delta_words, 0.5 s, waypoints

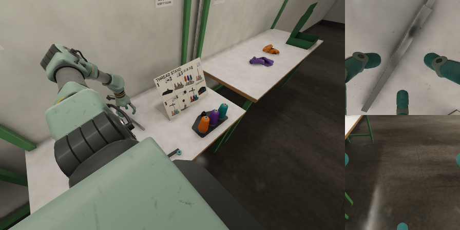R 639 219 -157, 74 34 58, 40 47 -79, 142, tips 0 -82 147, 71 41 147, -71 41 147. L -308 652 574, 1 100 -1, -36 1 93, 64, tips 0 40 146, 34 -20 146, -35 -20 147. Base. Head 50 50. Camera 711, 0 77 64, 100 0 0

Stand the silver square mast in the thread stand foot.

R right 0 tipaway 0t500500500 L left 23 down 9 away 14 tipaway 0 close 1i500500500m500500500 B500500500
